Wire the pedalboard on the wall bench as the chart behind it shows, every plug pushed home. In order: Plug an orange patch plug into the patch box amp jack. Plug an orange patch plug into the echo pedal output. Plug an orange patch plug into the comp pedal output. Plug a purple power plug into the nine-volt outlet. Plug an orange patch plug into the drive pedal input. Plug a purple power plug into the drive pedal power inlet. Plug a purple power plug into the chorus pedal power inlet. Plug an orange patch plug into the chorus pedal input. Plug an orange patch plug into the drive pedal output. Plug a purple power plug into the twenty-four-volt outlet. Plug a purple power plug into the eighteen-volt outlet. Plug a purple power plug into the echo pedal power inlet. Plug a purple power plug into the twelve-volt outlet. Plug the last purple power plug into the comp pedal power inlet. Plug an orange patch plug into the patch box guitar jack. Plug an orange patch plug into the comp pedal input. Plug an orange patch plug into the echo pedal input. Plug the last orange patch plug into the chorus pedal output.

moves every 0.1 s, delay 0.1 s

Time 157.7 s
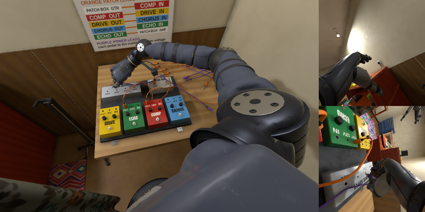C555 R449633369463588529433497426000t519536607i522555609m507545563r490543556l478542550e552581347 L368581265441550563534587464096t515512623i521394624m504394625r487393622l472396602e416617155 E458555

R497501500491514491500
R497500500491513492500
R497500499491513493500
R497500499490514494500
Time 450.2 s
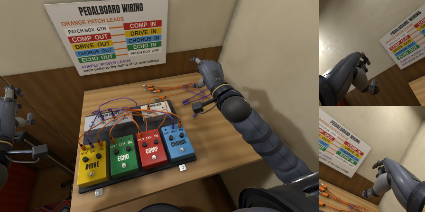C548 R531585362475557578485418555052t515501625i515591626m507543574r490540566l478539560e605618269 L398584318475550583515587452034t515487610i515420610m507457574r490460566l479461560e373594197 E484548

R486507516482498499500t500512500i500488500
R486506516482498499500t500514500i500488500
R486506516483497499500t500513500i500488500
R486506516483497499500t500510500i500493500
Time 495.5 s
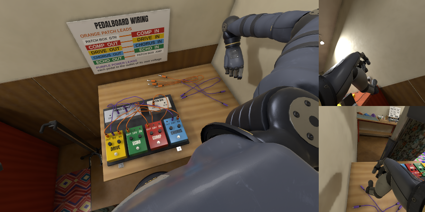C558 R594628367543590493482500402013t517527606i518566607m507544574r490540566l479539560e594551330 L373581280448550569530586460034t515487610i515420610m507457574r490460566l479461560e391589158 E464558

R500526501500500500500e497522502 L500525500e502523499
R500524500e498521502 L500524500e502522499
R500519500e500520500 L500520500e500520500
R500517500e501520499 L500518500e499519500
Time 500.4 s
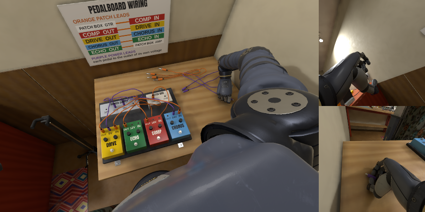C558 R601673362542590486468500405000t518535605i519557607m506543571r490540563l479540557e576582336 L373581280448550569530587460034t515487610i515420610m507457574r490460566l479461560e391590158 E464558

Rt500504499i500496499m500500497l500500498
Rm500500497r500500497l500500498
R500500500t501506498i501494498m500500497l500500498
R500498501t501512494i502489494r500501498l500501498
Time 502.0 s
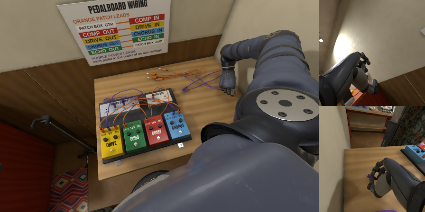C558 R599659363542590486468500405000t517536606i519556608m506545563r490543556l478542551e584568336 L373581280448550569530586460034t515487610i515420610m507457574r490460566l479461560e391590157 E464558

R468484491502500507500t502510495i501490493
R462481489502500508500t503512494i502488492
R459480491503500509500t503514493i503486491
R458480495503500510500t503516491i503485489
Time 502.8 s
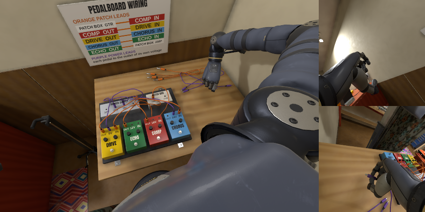C558 R563643361512599496469500405000t517536606i519556608m506545563r490543556l478542551e595558329 L373581280448550569530587460034t515487610i515420610m507457574r490460566l479461560e390590158 E464558

R459482511504499514500t503516491i503484489e495495506
R460482512504500514500t502511494i502488492m500500499l500501499
R459482512504500514500t502508496i502491494
R459484512504499514500
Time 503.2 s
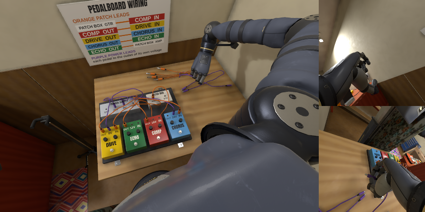C558 R546635365494600501470499405000t518536606i520556608m507545562r490544555l478542550e593556331 L373580280448550569530586460034t515487610i515420610m507457574r490460566l479461560e390590158 E464558

R459486513505499515500i500490494l500499500
R459489514505500515500
R459492516504500515500t502509496i502490494m500500501
R459494517504499516500i502491494
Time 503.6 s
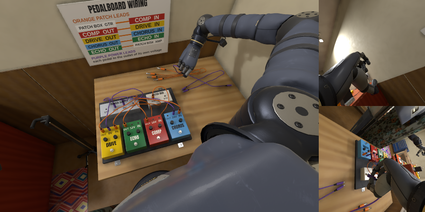C558 R527630371472596508471499404000t518536606i519556608m507545562r490544555l478542550e589556334 L373580280448550569530587460034t515487610i515420610m507457574r490460566l479461560e390590158 E464558

R459495518505499516500t502511495i503489493
R459495518505500516500t502509496i502490494
R459496518505500516500
R458497517505500516500t502512494i503488492e478505510
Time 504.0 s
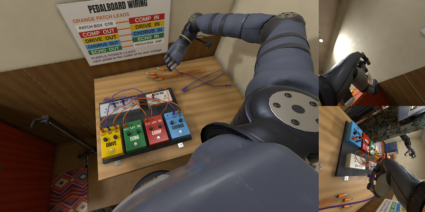C558 R508627379450586513472498404000t518536606i519556608m507545563r490544555l478542550e581559339 L373580280448550569530586460034t515487610i515420610m507457574r490460566l479461560e390590158 E464558

R457497515505500516500t502514493i503486491e477507510
R457497513505499516500t502516491i504485489
R456500508505499516500t502517490i504483488
R455500504505500516500t503519489i505481486
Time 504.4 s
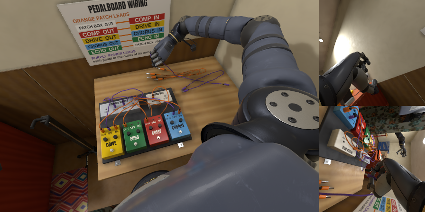C558 R488626385431570517473498404000t518536606i519556608m507545563r490544555l478542550e570563343 L373580280448550569530586460034t515487610i515420610m507457574r490460566l479461560e390590158 E464558

R455502500505500516500
R455503497505500516500
R454503495505500516500
R455503496504500515500
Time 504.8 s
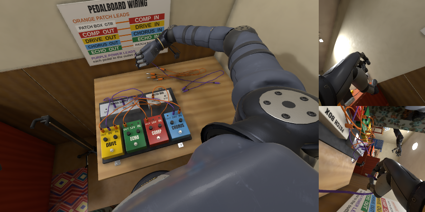C558 R465626385415548522474498403000t518536606i519556608m507545563r490544555l478542550e558573345 L373580280448550569530586460034t515487610i515420610m507457574r490460566l479461560e390590158 E464558

R464503496503500512500
R474502497503500509500t502518489i504482488
R487500498t502517490i504484489
R497500499t501512493i503487492m500500499l501501500
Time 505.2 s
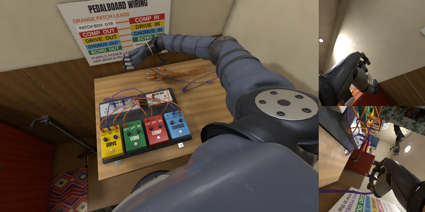C558 R452627383409535523475498403000t518536606i519555608m507545563r490544555l478542550e551579344 L373580280448550569530586460034t515487610i515420610m507457574r490460566l479461560e391590158 E464558

Rt500510495i502490494
hold
hold
hold
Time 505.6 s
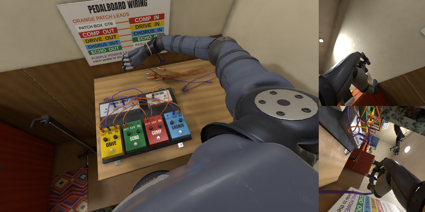C558 R453626384409535523475498403000t517536606i519556608m507545562r490544555l478543550e551579344 L373580280448550569530587460034t515487610i515420610m507457574r490460566l479461560e390590158 E464558

hold
hold
hold
hold
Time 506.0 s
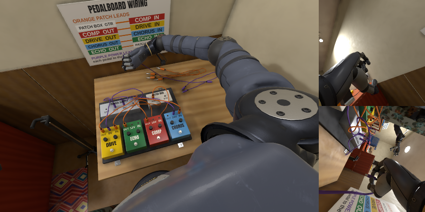C558 R453626384409535523475498403000t517536606i519556608m507545562r490544555l478543550e551579344 L373580280448550569530586460034t515487610i515420610m507457574r490460566l479461560e390590158 E464558

hold
hold
hold
hold
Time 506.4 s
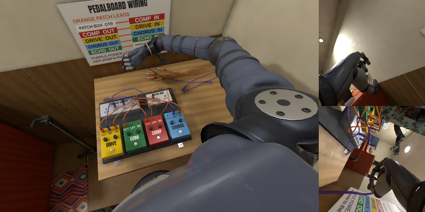C558 R453626384409535523475498403000t517536606i519556608m507545562r490544555l478543550e551579344 L373580280448550569530586460034t515487610i515420610m507457574r490460566l479461560e390590158 E464558

hold
hold
hold
hold
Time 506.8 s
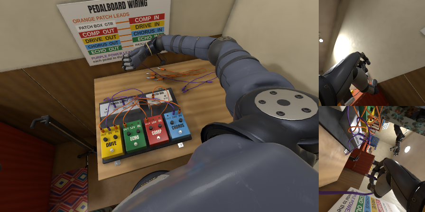C558 R453626384409535523475498403000t517536606i519556608m507545562r490544555l478543550e551579344 L373580280448550569530586460034t515487610i515420610m507457574r490460566l479461560e390590158 E464558

hold
hold
hold
hold
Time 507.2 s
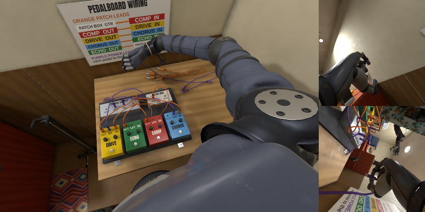C558 R453626384409535523475498403000t517536606i519556608m507545562r490544555l478543550e551579344 L373580280448550569530586460034t515487610i515420610m507457574r490460566l479461560e390590158 E464558

hold
hold
hold
hold
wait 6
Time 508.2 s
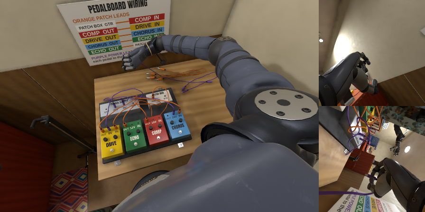C558 R453626384409535523475498403000t517536606i519556608m507545562r490544555l478543550e551579344 L373580280448550569530586460034t515487610i515420610m507457574r490460566l479461560e390590158 E464558

hold
hold
hold
hold
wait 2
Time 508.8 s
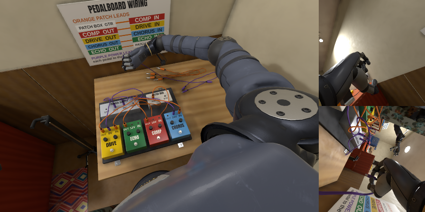C558 R453626384409535523475498403000t517536606i519556608m507545562r490544555l478543550e551579344 L373580280448550569530586460034t515487610i515420610m507457574r490460566l479461560e390590158 E464558

hold
hold
hold
hold
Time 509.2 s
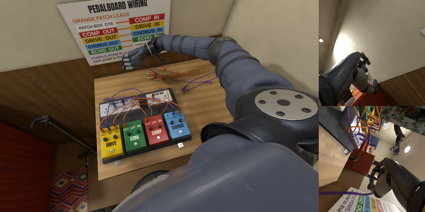C558 R453626384409535523475498403000t517536606i519556608m507545562r490544555l478543550e551579344 L373580280448550569530586460034t515487610i515420610m507457574r490460566l479461560e390590158 E464558

hold
hold
hold
hold
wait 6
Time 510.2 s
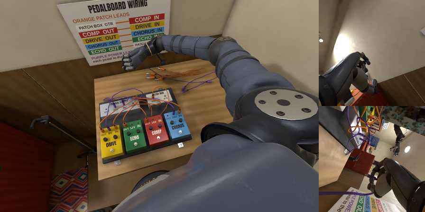C558 R453626384409535523475498403000t517536606i519556608m507545562r490544555l478543550e551579344 L373580280448550569530586460034t515487610i515420610m507457574r490460566l479461560e390590158 E464558

hold
hold
hold
hold
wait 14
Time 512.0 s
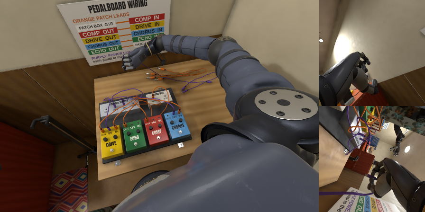C558 R453626384409535523475498403000t517536606i519556608m507545562r490544555l478543550e551579344 L373580280448550569530586460034t515487610i515420610m507457574r490460566l479461560e390590158 E464558

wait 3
R503490501500499500500
R507480502
R511471503501498500500
R513466503501497500500
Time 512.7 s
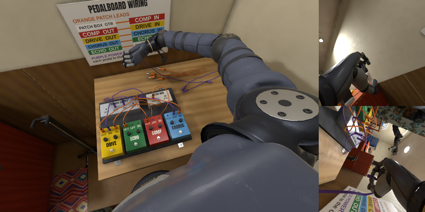C558 R455621384409535522476498403000t517536606i519556608m507545562r490544555l478543550e553577345 L373580280448550569530586460034t515487610i515420610m507457574r490460566l479461560e390590158 E464558

R513463503500496500500
R512463502500496500500e510478502
R511462501500496500500e509478502
R511463501500496500500e507483501
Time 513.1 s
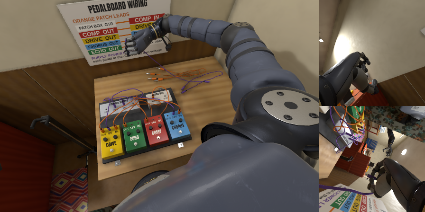C558 R460605385408535517481499402000t517536606i519556608m507545562r490544555l478543550e558569346 L373580280448550569530587460034t515487610i515420610m507457574r490460566l479461560e390590158 E464558

R508470500500496500500
R505478499500497500500
R503489499
R501497500
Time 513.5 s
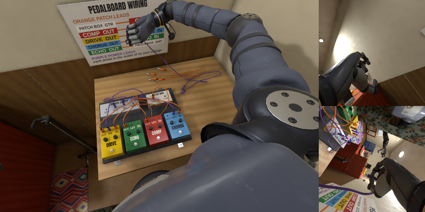C558 R463593385407535513486499401000t517536606i519556608m507545562r490544555l478543550e561563346 L373581280448550569530586460034t515487610i515420610m507457574r490460566l479461560e391590158 E464558

hold
hold
hold
hold
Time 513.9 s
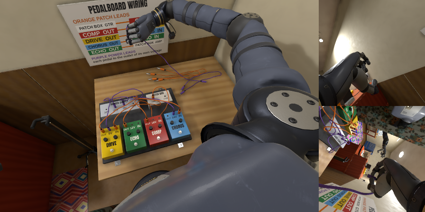C558 R463593385407535513486499401000t517536606i519556608m507545562r490544555l478543550e560563346 L373581280448550569530586460034t515487610i515420610m507457574r490460566l479461560e391590157 E464558

hold
hold
hold
hold
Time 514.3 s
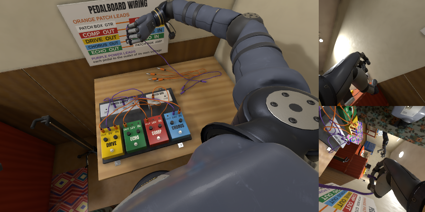C558 R463593385407535513486499401000t517536606i519556608m507545562r490544555l478543550e560563346 L373581280448550569530586460034t515487610i515420610m507457574r490460566l479461560e391590158 E464558

hold
hold
hold
hold
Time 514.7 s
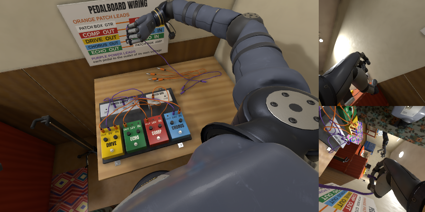C558 R463593385407535513486499401000t517536606i519556608m507545562r490544555l478543550e560563346 L373581280448550569530586460034t515487610i515420610m507457574r490460566l479461560e391590158 E464558

hold
hold
hold
hold
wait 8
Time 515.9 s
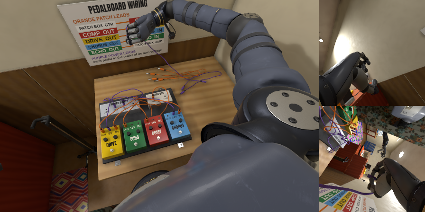C558 R463593385407535513486499401000t517536606i519556608m507545562r490544555l478543550e560563346 L373581280448550569530586460034t515487610i515420610m507457574r490460566l479461560e391590158 E464558

hold
hold
hold
hold
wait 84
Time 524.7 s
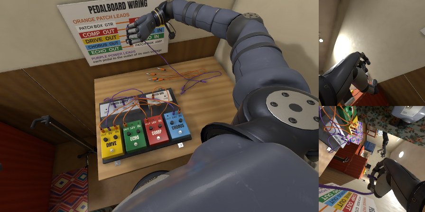C558 R463593385407535513486499401000t517536606i519556608m507545562r490544555l478543550e560563346 L373581280448550569530586460034t515487610i515420610m507457574r490460566l479461560e391590158 E464558

hold
hold
hold
hold
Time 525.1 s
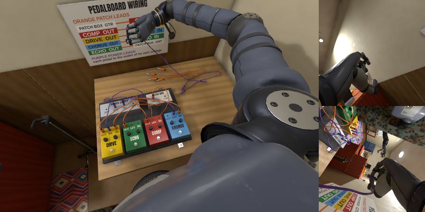C558 R463593385407535513486499401000t517536606i519556608m507545562r490544555l478543550e560563346 L373581280448550569530586460034t515487610i515420610m507457574r490460566l479461560e391590158 E464558

hold
hold
hold
hold
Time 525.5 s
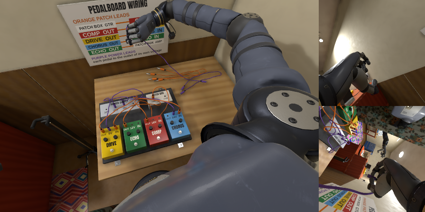C558 R463593385407535513486499401000t517536606i519556608m507545562r490544555l478543550e560563346 L373581280448550569530586460034t515487610i515420610m507457574r490460566l479461560e391590158 E464558

hold
hold
hold
hold
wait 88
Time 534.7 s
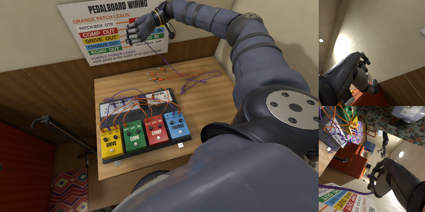C558 R463593385407535513486499401000t517536606i519556608m507545562r490544555l478543550e560563346 L373581280448550569530586460034t515487610i515420610m507457574r490460566l479461560e391590158 E464558

hold
hold
hold
hold
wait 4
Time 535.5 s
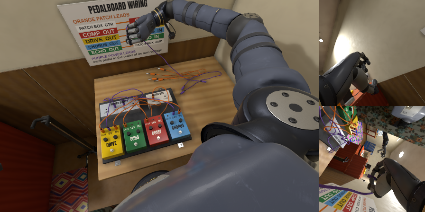C558 R463593385407535513486499401000t517536606i519556608m507545562r490544555l478543550e560563346 L373581280448550569530586460034t515487610i515420610m507457574r490460566l479461560e391590158 E464558

hold
hold
hold
hold
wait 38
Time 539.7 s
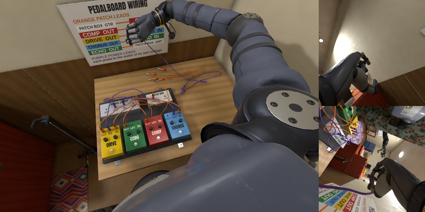C558 R463593385407535513486499401000t517536606i519556608m507545562r490544555l478543550e560563346 L373581280448550569530586460034t515487610i515420610m507457574r490460566l479461560e391590158 E464558

hold
hold
hold
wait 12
R499501498500499500500
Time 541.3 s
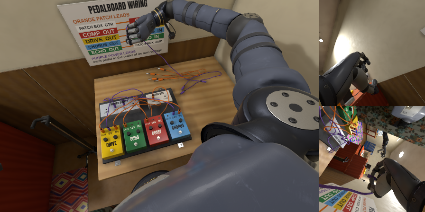C558 R463593385407535513486499401000t517536606i519556608m507545562r490544555l478543550e560563346 L373581280448550569530586460034t515487610i515420610m507457574r490460566l479461560e391590158 E464558

R498508490500497500500
R496517480500494500500
R495525470500491500500
R494530463500488500500
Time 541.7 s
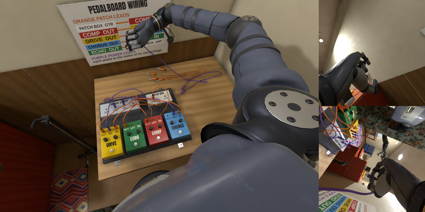C558 R462600377406535505494499400000t517536606i519556608m507545562r490544555l478543550e561566346 L373581280448550569530586460034t515487610i515420610m507457574r490460566l479461560e391590158 E464558

R494533461500487500500
R495535462500487500500
R497536463500487500500
R499537464499487499500
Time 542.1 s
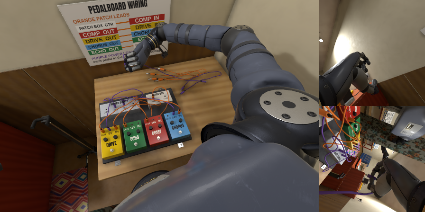C558 R460615359407535487514499401000t517536606i519556608m507545562r490544555l478543550e558572345 L373581280448550569530586460034t515487610i515420610m507457574r490460566l479461560e391590158 E464558

R501539467499488499500
R503542471500488500500e486516498
R504546478500489500500e481519497
R504546485500491500500e479521495
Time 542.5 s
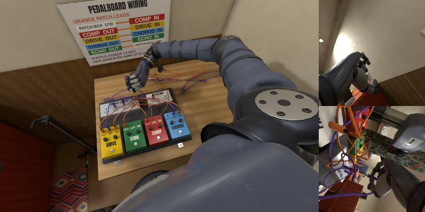C558 R461631347411535472530498405000t517536606i519556608m507545562r490544555l478543550e554578344 L373580280448550569530586460034t515487610i515420610m507457574r490460566l479461560e390590158 E464558

R502539492500495500500
R500529497
R500516499501499499500
Rm500500501l500499501
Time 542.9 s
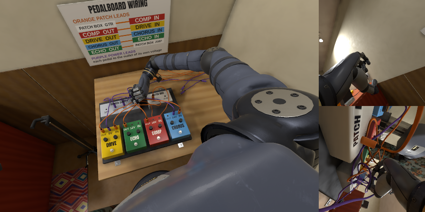C558 R462646344413534466536498407000t517536606i519556608m507545562r490544555l478543550e546586342 L373580280448550569530586460034t515487610i515420610m507457574r490460566l479461560e391590157 E464558

hold
hold
Rt502510495
R500501500
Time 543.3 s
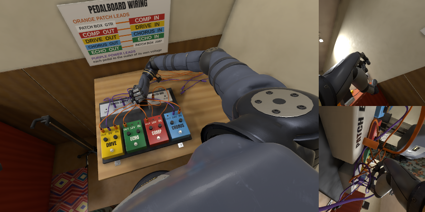C558 R462647344413535465536498407000t517536606i519556608m507545563r490544555l478542551e545587342 L373580280448550569530586460034t515487610i515420610m507457574r490460566l479461560e390590158 E464558

R497507498
R494513496
R495512497
R498509499
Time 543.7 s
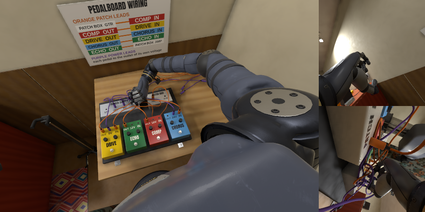C558 R461650343413535465536498407000t517536606i519556608m507545563r490544555l478542551e543588341 L373580280448550569530586460034t515487610i515420610m507457574r490460566l479461560e390590158 E464558

R500506500
R501504500
R502502501
R502501502
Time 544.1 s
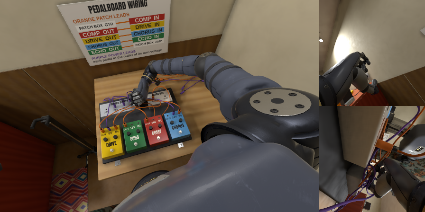C558 R461653343413535466536498407000t517536606i519556608m507545563r490544555l478542551e541590340 L373580280448550569530586460034t515487610i515420610m507457574r490460566l479461560e390590158 E464558

R502501503
R502501503
R503501502
R503501502
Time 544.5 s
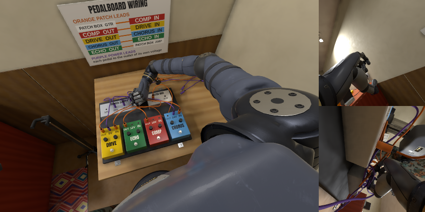C558 R462653344413535465536498407000t517536606i519556608m507545563r490544555l478542551e541590340 L373580280448550569530587460034t515487610i515420610m507457574r490460566l479461560e391590158 E464558

R503501501t502512494i503488493
R502502501t502514492i503486491
R501502500t503516491i504484490
Rt503518489i504482488
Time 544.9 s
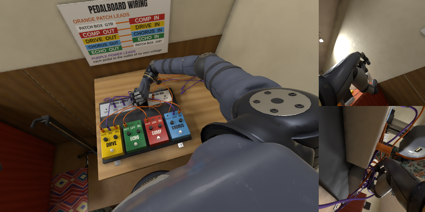C558 R462653344413535466536499407000t516536606i518556609m507545563r490544555l478542551e541591340 L373580280448550569530587460034t515487610i515420610m507457574r490460566l479461560e391590158 E464558

Rt504520488i505481486
Rt504521487i505480485
hold
R501497500
R501493500
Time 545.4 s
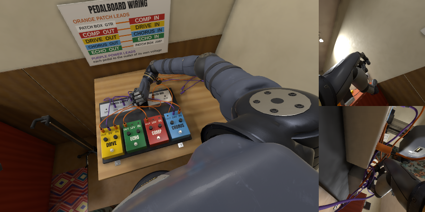C558 R462653344413535466536499407000t516537606i518556609m507545563r490544555l478542551e541591340 L373580280448550569530587460034t515487610i515420610m507457574r490460566l479461560e391590158 E464558

R500488501t504519488i505481486
R500487500t503515491i503485490m500500499l500501499
R500491500t502510494i502489493r499500499
Rt502510495
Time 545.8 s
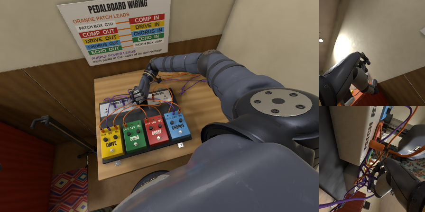C558 R463649344413535466536499407000t516536606i518556609m507545563r490544555l478542551e544588341 L373580280448550569530586460034t515487610i515420610m507457574r490460566l479461560e390590158 E464558

hold
Rr500500501l501499501
hold
hold
